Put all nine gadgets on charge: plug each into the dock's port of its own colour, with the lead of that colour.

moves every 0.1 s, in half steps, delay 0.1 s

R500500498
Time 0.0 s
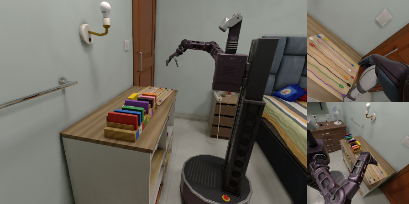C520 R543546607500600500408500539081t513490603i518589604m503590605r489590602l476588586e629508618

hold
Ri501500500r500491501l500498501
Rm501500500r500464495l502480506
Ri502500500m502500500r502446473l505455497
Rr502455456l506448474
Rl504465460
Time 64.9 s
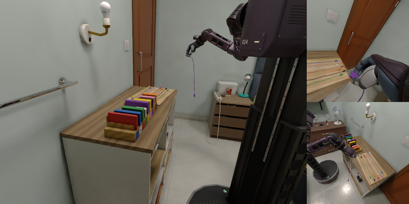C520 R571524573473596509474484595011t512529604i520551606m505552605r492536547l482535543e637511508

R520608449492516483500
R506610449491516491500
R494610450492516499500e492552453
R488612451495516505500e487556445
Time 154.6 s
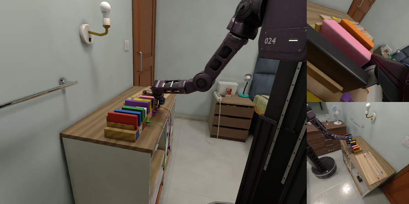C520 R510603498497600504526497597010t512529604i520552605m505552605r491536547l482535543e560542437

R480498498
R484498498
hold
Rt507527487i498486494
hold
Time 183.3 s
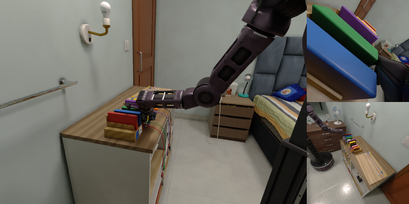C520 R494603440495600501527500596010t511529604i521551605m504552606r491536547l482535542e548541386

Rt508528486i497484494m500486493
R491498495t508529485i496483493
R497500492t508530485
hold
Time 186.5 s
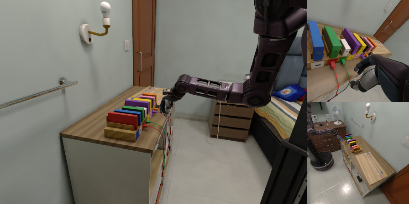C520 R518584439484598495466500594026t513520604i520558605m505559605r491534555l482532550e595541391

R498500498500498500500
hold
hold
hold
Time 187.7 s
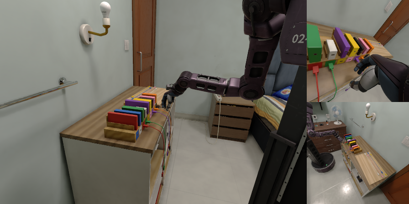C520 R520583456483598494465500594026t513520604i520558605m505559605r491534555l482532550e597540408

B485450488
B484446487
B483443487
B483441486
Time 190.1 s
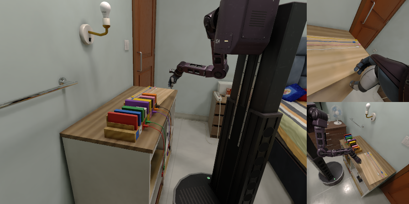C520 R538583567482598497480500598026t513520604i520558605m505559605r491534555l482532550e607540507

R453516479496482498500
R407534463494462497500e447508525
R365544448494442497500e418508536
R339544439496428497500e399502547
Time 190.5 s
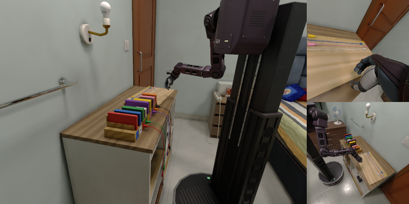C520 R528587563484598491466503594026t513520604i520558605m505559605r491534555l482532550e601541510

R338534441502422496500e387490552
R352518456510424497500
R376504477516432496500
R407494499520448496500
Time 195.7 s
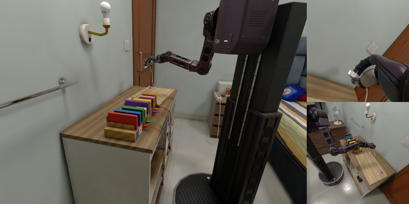C520 R490544578450580533439441553011t513529604i520552605m505553605r492536547l482535543e585537523

R536408562513518525500
R549412558509520521500
R563418555504520520500
R578432545498522516500
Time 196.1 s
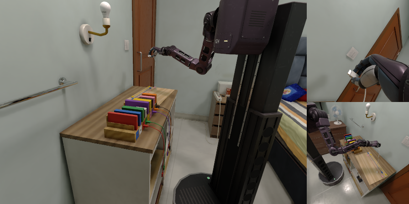C520 R498523592442566547459426554011t513529604i520552605m505553605r492536547l482535543e585536524

R591448535492526513500
R599472520485528508500
R604486510480530504500e526508483
R609494503474532501500e529504486
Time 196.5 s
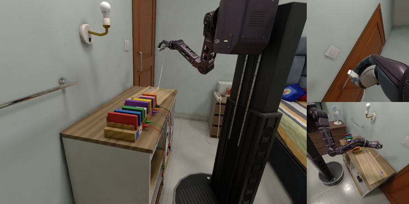C520 R517512601445564554477426564011t513529604i520552605m505553605r492536547l482535543e590536523

R611498499468532498500e528498495
R606500497466532498500e527492503
R602498496466532498500e523486509
R588498493468528498500e526480515
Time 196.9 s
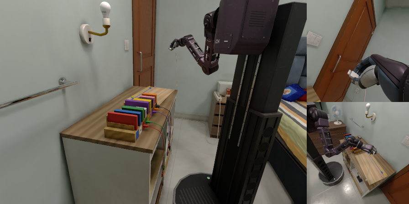C520 R542511602457575550495442582011t513529604i520552605m505553605r492536547l482535543e596536521

R573498491469526498500e553462524
R559502491471524497500e609420533
R547508492473522497500e639378535
R541516491473522497500e622362529
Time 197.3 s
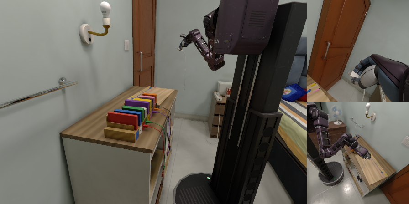C520 R559512600466585539511462592011t513529604i520552605m505553605r492536547l482535543e610527526

R529542486473522497500e577392519
R514568482473522497500e538434512
R501592474476518499500e512478503
R492604467480514500500e499514492
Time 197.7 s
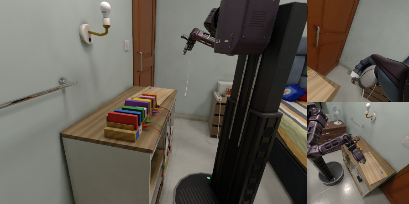C520 R566521598473593527526480594011t513529604i520552605m505553605r492536547l482535543e628504530

R489608459484508500500e492540481
R488608453488504499500e493548473
R488608449490500501500e491560461
R488608447492496501500e490564451
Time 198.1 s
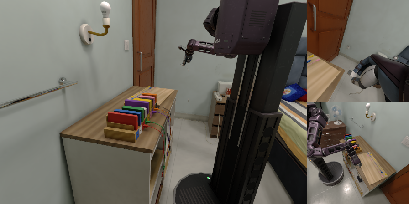C520 R564545589475595517533492594011t513529604i520552605m505553605r492536547l482535543e627511526

R486608447496494500500e490556451
R486608449496492502500e490548451
R488602453496492502500e490542455
R489598457496492502500e490530467
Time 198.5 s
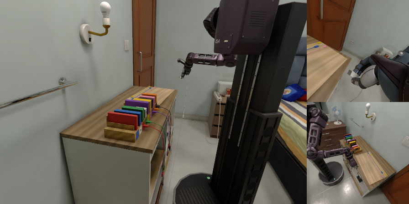C520 R562568579473596512530497595011t513529604i520552605m505553605r492536547l482535543e625523516

R492576467498492502500e494514483
R495548476498492502500e499506492
R498522486t502520492i498488496m500491497
R499506494498498500500
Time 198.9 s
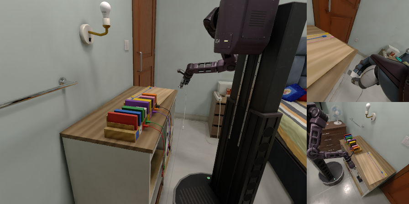C520 R560586571471595508523499597011t513529604i520552605m505553605r492536547l482535543e624528510

hold
hold
hold
R498498498
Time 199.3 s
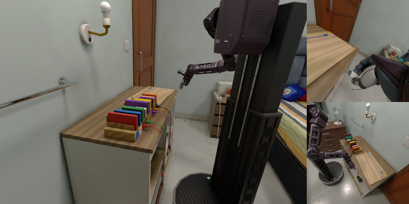C520 R560586571470595507523500597011t512529604i520552605m506553605r492536547l482535543e624528510

hold
R496498498
hold
hold
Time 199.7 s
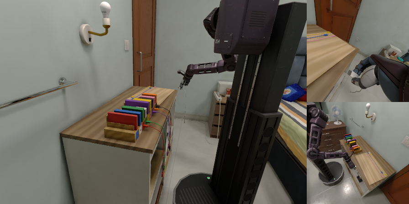C520 R560586571470595507523500597011t512529604i520552605m506553605r492536547l482535543e624528511

hold
hold
hold
hold
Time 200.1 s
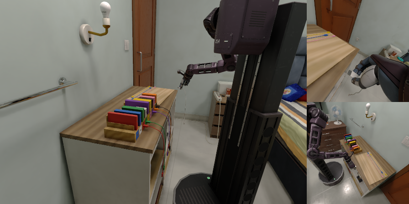C520 R560586571470595507523500597011t512529604i520552605m506553605r492536547l482535543e624528511

B501504501
B503511504
B506519507
B509527510
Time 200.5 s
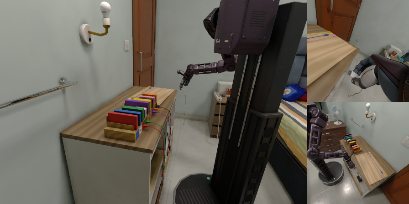C520 R559586569470595507522500597011t512529604i520552605m506553605r492536547l482535543e624528509

B512536513
B514544516
B516550519
B517555521
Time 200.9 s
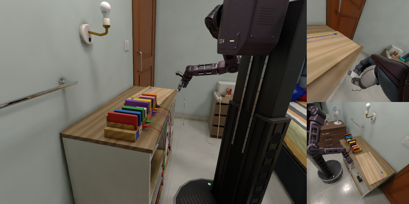C520 R552586551470595506519500598011t512529604i520552605m506553605r492536547l482535543e620528494

B518559522
Rt504519493m499490496 B519562523
B520565524
B520566524
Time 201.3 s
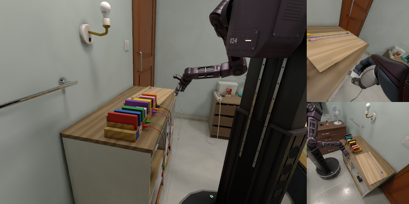C520 R543586521470595504512500599011t512529604i520552605m506553605r492536547l482535543e614528468

B520566524
B519564524
B518561523
B518558521
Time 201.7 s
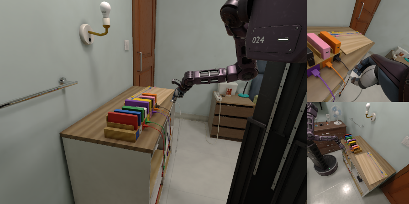C520 R535586486470595502505500600011t513528605i520552605m506552605r492536547l482535543e610528438

B517554520
Rt502520492i499489496m499492496 B515548518
B513541515
R500500500 B511534512
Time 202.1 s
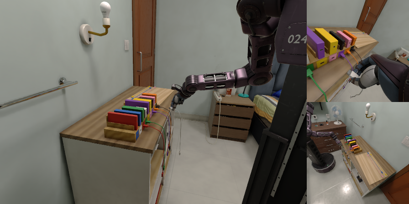C520 R530586456470595500498500600011t513529605i520552605m506552605r492536547l482535543e608528414

B508526510
B505517507
B503508503
hold
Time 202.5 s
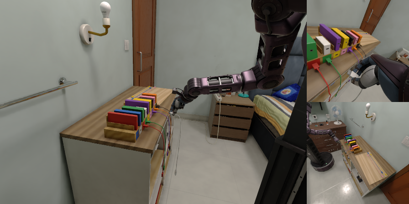C520 R529586442470595499495500600011t513529604i521551605m505552605r492536547l482535543e607528402

hold
hold
hold
hold
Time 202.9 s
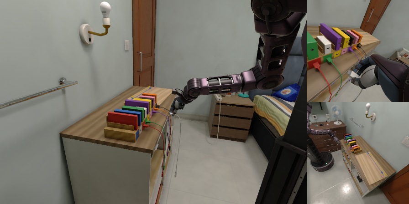C520 R528586442470595499495500600011t513529604i521551605m505552605r492536547l482535543e607528401

hold
hold
hold
hold
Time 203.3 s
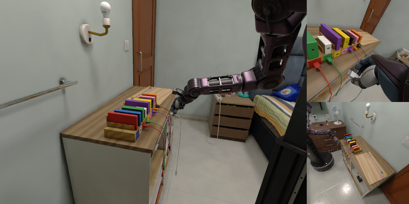C520 R529586441470595499495500600011t513529604i521551605m505552605r492536547l482535543e607528401

hold
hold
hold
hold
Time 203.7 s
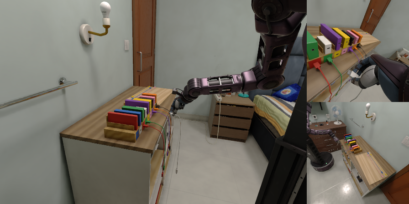C520 R529586441470595499495500600011t513529604i521551605m505552605r492536547l482535543e607528401

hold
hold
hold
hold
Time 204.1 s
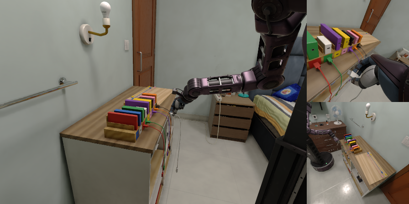C520 R529586441470595499495500600011t513529604i521551605m505552605r492536547l482535543e607528401

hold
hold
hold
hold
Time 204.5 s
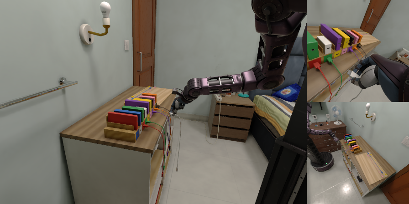C520 R529586441470595499495500600011t513529604i521551605m505552605r492536547l482535543e607528401

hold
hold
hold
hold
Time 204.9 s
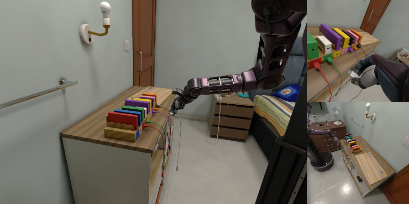C520 R529586441470595499495500600011t513529604i521551605m505552605r492536547l482535543e607528401

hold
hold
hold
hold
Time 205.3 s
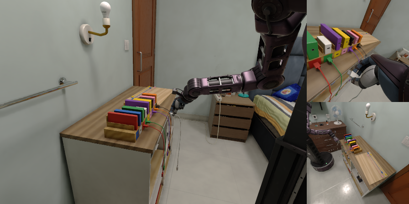C520 R529586441470595499495500600011t513529604i521551605m505552605r492536547l482535543e607528401

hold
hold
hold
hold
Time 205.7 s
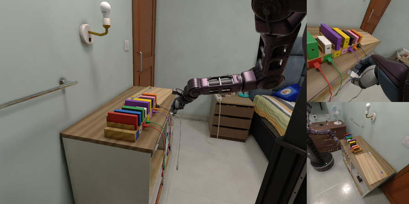C520 R529586441470595499495500600011t513529604i521551605m505552605r492536547l482535543e607528401

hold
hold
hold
Ri497488495
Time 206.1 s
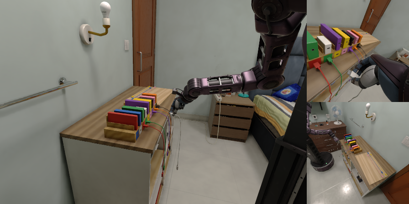C520 R529586441470595499495500600011t513529604i521551605m505552605r492536547l482535543e607528401

hold
hold
hold
R463520478499512490500
